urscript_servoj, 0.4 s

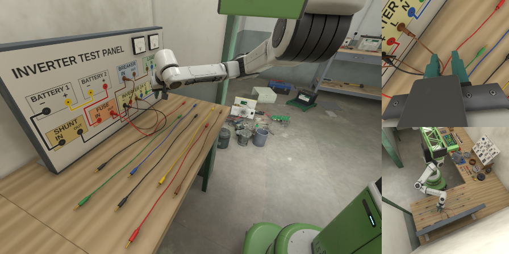R joints 72 65 -106 123 26 -95 94, 824 -176 161, 43 -38 -82, -68 -74 -1, 24. Torso joints 534. Base. Camera 388 475 518, 31 -76 -57, -91 -41 5
servoj([1.2602, 1.1294, -1.8431, 2.1454, 0.4454, -1.6508, 1.6486])
rq_move(189)
set_torso([0.534])
set_base([0.000, 0.000, 0.0000])

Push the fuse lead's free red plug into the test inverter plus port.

servoj([1.3094, 1.0891, -1.8148, 1.9439, 0.4330, -1.6530, 1.7534])
set_base([0.000, 0.000, -0.0001])
